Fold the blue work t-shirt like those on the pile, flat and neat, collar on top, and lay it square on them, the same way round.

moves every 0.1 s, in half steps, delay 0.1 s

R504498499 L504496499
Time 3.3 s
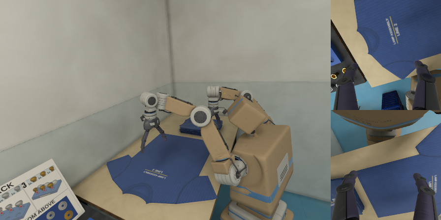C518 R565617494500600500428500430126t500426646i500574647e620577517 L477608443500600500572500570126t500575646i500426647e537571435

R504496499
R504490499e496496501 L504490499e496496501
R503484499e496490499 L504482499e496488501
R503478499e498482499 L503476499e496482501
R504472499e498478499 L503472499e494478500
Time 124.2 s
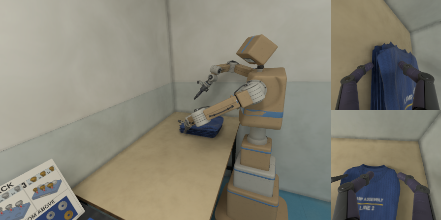C518 R564603639443577530547500588054t500464646i500535647e648540645 L531654589488555582530423556056t500536646i500464647e545591480

Lt500495500i500505500
Lt500495500i500505500
Lt500495500i500505500
Lt500495500i500505500
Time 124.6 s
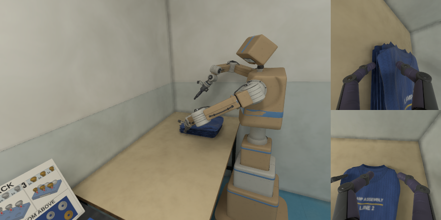C518 R564603639443577530547500588054t500464646i500535647e648540645 L531654589488555582530423556045t500530646i500469647e545591480

Lt500495500i500505500
Lt500495500i500505500
Lt500495500i500505500
Lt500495500i500505500
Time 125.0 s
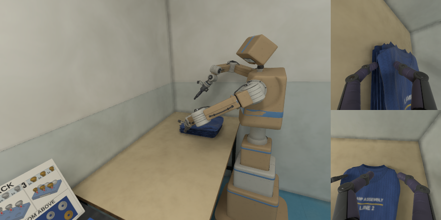C518 R564603639443577530547500588054t500464646i500535647e648540645 L531654589488555582530423556033t500524646i500475647e545591480

Lt500495500i500505500
Lt500495500i500505500
Lt500495500i500505500
Lt500495500i500505500
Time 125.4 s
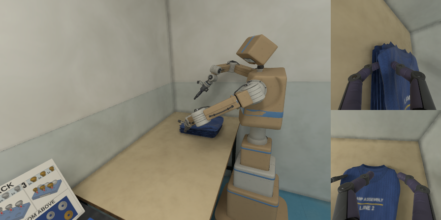C518 R564603639443577530547500588054t500464646i500535647e648540645 L531654589488555582530423556023t500519646i500480647e545591480

Lt500495500i500505500
Lt500495500i500505500
Lt500494500i500505500
Lt500494500i500506500
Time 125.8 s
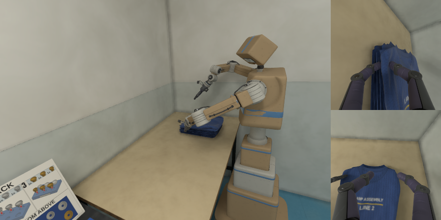C518 R564603639443577530547500588054t500464646i500535647e648540645 L531654589488555582530423556013t500514647i500484647e545591480

Lt500494499i500506499
Lt500493499i500507499
Lt500493499i500508499
L501498496t500498499
Lt500489495i500516493
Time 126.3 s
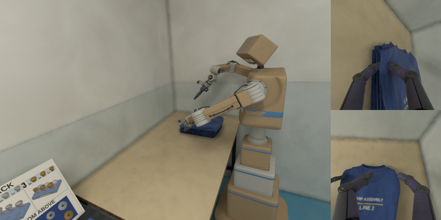C518 R564603639443577530547500588054t500464646i500535647e648540645 L531654589488555582530423556006t500509647i500487648e545591480

Lt500480489i500529484
Lt500473484i500537476
Lt500473485i500536477
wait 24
L503492499
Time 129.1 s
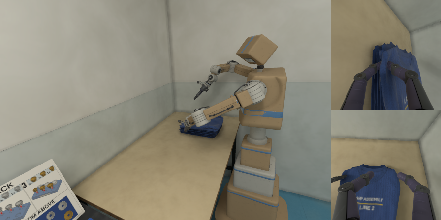C518 R564603639443577530547500588054t500464646i500535647e648540645 L531654589488555582530423556003t500508647i500489647e545591480

L503486497
L505478498
L508472496
L508468494
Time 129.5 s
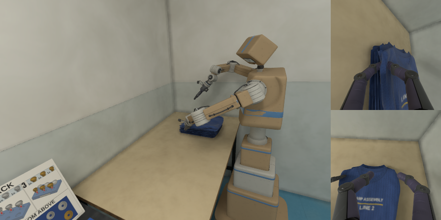C518 R564603639443577530547500588054t500464646i500535647e648540645 L531651589488555582530423556003t500508647i500489647e544590479

L508464494
L510458495
L513454492
L516450491
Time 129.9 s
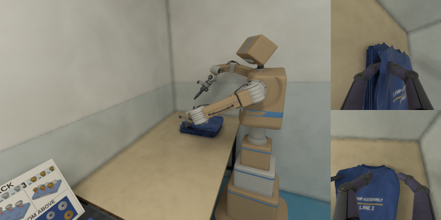C518 R564603639443577530547500588054t500464646i500535647e648540645 L534642588488555582530423556003t500508647i500489647e542585476

L518448489
L521448488497502497500
L524446487496502494500
L524448485494502492500
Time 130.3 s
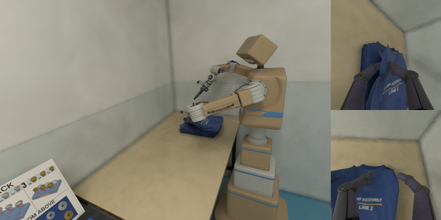C518 R564603639443577530547500588054t500464646i500535647e648540645 L537632586489556582529423557003t500508647i500489647e540580474

L525450481494504492500
L528450480494504492500
L531452479494504492500
L531452479494504492500
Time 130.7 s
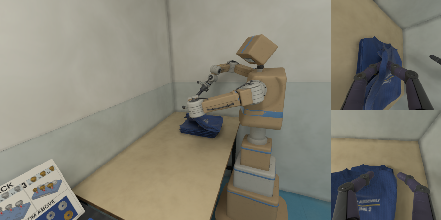C518 R564603639443577530547500588054t500464646i500535647e648540645 L544621582495560579526424560003t500508646i500489647e537571471

L531456477494504492500
L531458477494502492500
L534460476494504492500
L534460476494504492500
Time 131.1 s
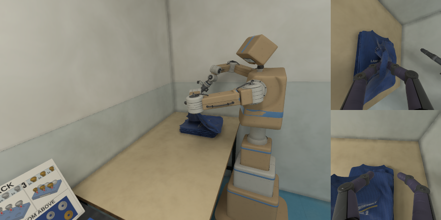C518 R564603639443577530547500588054t500464646i500535647e648540645 L550612577500564577522425562002t500508646i500489647e536565469

L534460476494504492500
L534462474494504492500
L535462472494504492500
L535464472494504494500
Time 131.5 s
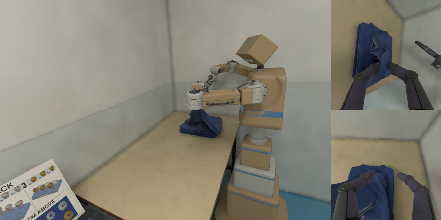C518 R564603639443577530547500588054t500464646i500535647e648540645 L558604571506567574520426564002t500508646i500489647e536558467

L535466472496504494500
L535468472496504494500
L533472471496504494500e503472492
L530474474496504494500
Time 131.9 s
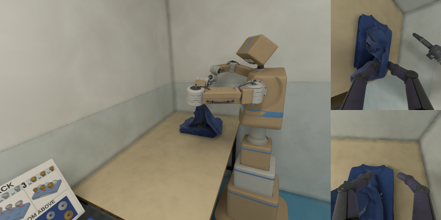C518 R564603639443577530547500588054t500464646i500535647e648540645 L564599566510568572518427566002t500508646i500489647e536554466

L527478476496504494500
L524482479496504494500
L521484482498502495500
L520486484497502497500
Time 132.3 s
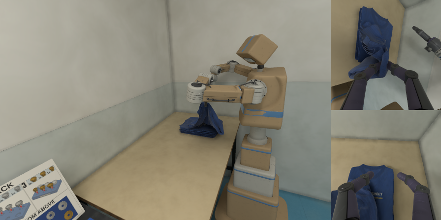C518 R564603639443577530547500588054t500464646i500535647e648539645 L569595561514570570517428568002t500508646i500489647e536550464

L517488487497502497500
L512490489
L509492492
L506494496
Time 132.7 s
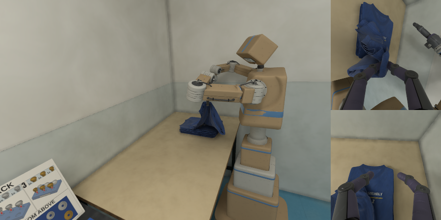C518 R564603639443577530547500588054t500464646i500535647e648539645 L572593558516571569516429569002t500508646i500489647e537548462

hold
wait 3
R503490499 L503492497
R503480499e496496501 L503480497e499498504
R503466499e495488502 L503466499e498490506
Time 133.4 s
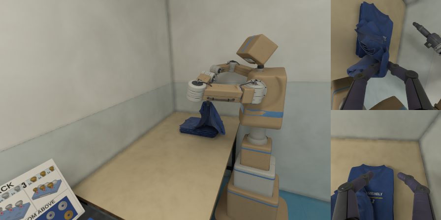C518 R564602639443577530547500588054t500464646i500535647e648539645 L573592558516571569516429569002t500508646i500489647e537547462

R503456497e496476501 L503456499e498478506
R503450497e496468499 L503450499e500472506
R501446498e496466499 L503446499e500468506
R503448499e496464499 L503446499e501466504
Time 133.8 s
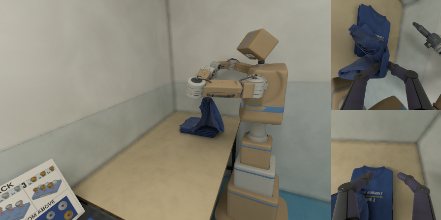C518 R564593639443577530547500588054t500464646i500535647e648534646 L573584558516571569516429569002t500508646i500489647e536543464

R503458499e496468499 L503456499e499470504
R503460499e496470499 L503460499e499472502
R503460499e496470499 L503462499e499474502
R503460497e496470499 L503460499e499474502
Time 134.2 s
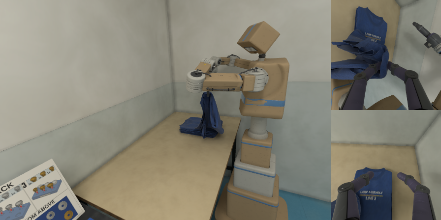C518 R564584639443577530547500588054t500464646i500535647e648526646 L573574558516571569516429569002t500508646i500489647e536535464

R503464497e496474499 L503462499e499474502
R501468498e496476499 L503466497e499476502
R501468498e496474499 L503468499e499478502
R503466499e496476499 L503468499e499476504
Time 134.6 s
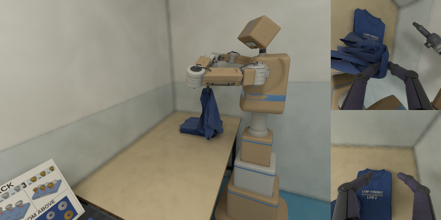C518 R564576639443577530547500588054t500464646i500535647e647520646 L573566558516571569516429569002t500508646i500489647e536529465

R503464499e496476501 L503464499e499476502
R503460499e496470501 L503460497e499472502
R503456497e496466499 L503456499e499470502
R503460497e496472499 L503460499e501474504
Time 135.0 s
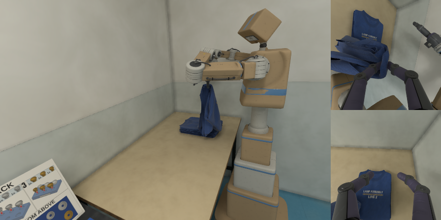C518 R564569639443577530547500588054t500464646i500535647e647513646 L573559558516571569516429569002t500508646i500489647e536523466

R503472497e496482501 L503470497e501484504
R503482499e496488501 L503480499e499492502
Re496498501 Le497502501
hold
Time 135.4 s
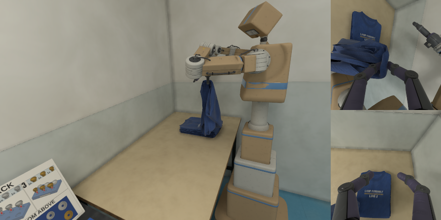C518 R564562639443577530547500588054t500464646i500535647e647508646 L573553558516570569516429569002t500508646i500489647e536518466

hold
hold
hold
hold
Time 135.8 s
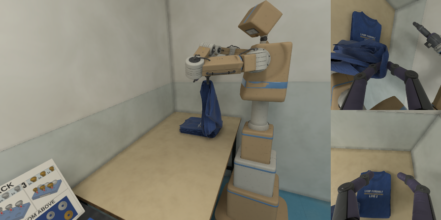C518 R564563639443577530547500588054t500464646i500535647e647509646 L573553558516571569516429569002t500508646i500489647e536519467

hold
hold
hold
hold
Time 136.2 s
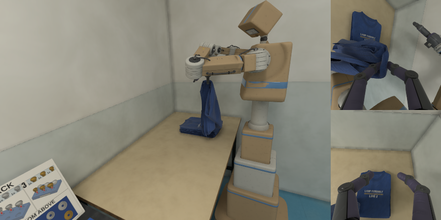C518 R564563639443577530547500588054t500464646i500535647e647509646 L573553558516571569516429569002t500508646i500489647e536519467

hold
hold
hold
hold
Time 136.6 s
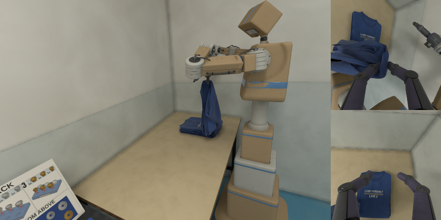C518 R564563639443577530547500588054t500464646i500535647e647509646 L573553558516571569516429569002t500508646i500489647e536519467

hold
hold
hold
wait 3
B499505500
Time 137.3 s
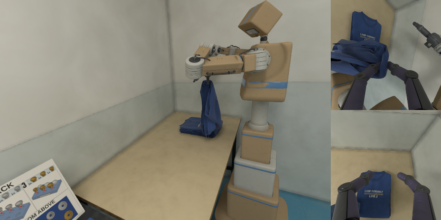C518 R564563639443577530547500588054t500464646i500535647e647509646 L573553558516571569516429569002t500508646i500489647e536519467

B499514501
B498524502
L496496488501500498500 B497533503
B496540503
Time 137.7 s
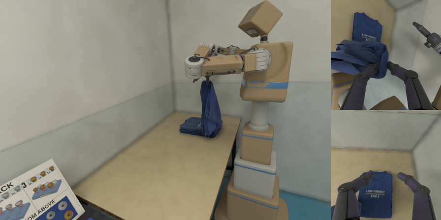C518 R561563634443577530547500588054t500464646i500535647e644508641 L571553554516571569516429569002t500508646i500489647e534519461

B495547504
B494553504
B494559505
B493562505
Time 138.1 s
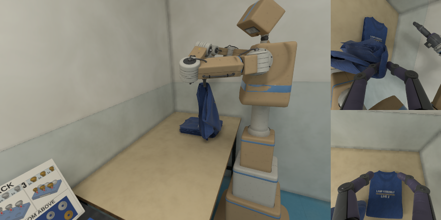C518 R551563615443577529546500589054t500464646i500535647e634508623 L561553534516571569515429569002t500508646i500489647e526519441

B493563505
B493564505
B493563505
B494561505
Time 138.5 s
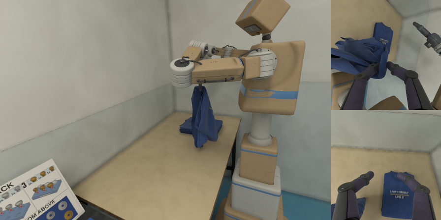C518 R536563584442577529544500590054t500464646i500535647e617509591 L547553504514571569514429569002t500508646i500489647e513519408

B494558505
B494551505
B495546504
B496539503
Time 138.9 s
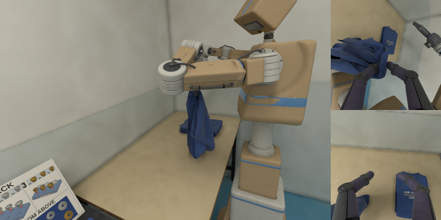C518 R525563562442577528543500590054t500464646i500535647e608509574 L538553482514570570513429569002t500508646i500489647e506519390

B497530502
B498521502
B499512501
hold
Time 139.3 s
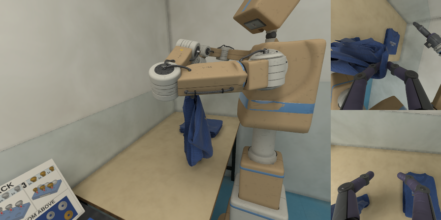C518 R519562549442577528543500590054t500464646i500535647e602509562 L532553469513570570512429569002t500508646i500489647e501519377

hold
hold
hold
hold
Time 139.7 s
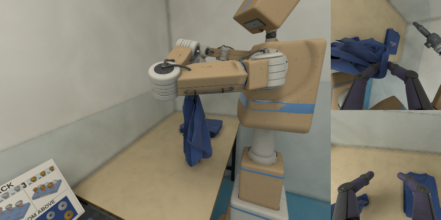C518 R519563549442577527542500591054t500464646i500535647e601509560 L532553469513571570512429570002t500508646i500489647e501519375

hold
hold
hold
hold
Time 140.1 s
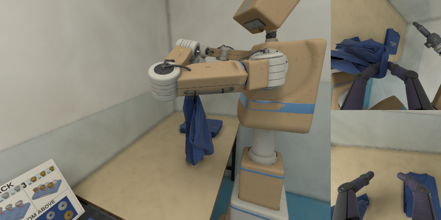C518 R519563548442577527542500591054t500464646i500535647e602509560 L532553468513571570512429569002t500508646i500489647e501519375

hold
hold
hold
hold
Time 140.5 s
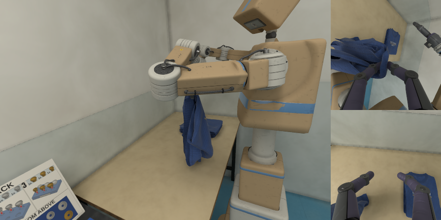C518 R519563549442577527542500591054t500464646i500535647e602509560 L532553469513571570512429569002t500508646i500489647e501519375

hold
hold
hold
hold
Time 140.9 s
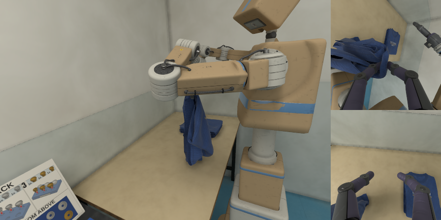C518 R519563549442577527543500591054t500464646i500535647e602509560 L532553469513571570512429569002t500508646i500489647e501519375

hold
hold
hold
hold
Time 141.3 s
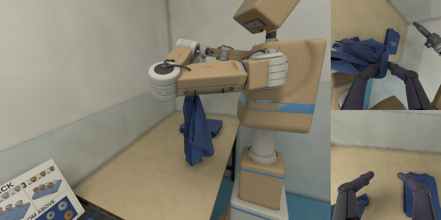C518 R519563549442577527542500591054t500464646i500535647e602509560 L532553469513571570512429569002t500508646i500489647e501519375

hold
hold
hold
hold
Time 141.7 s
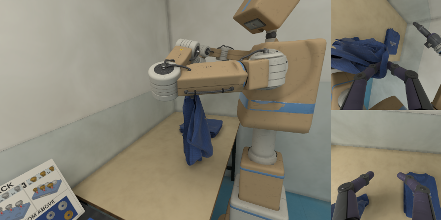C518 R519563549442577527542500591054t500464646i500535647e602509560 L532553469513571570512429569002t500508646i500489647e501519375

hold
hold
hold
hold
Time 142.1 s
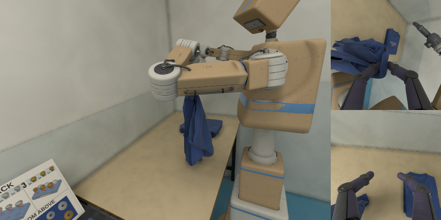C518 R519563549442577527542500591054t500464646i500535647e602509560 L532553469513571570512429569002t500508646i500489647e501519375

hold
hold
hold
hold
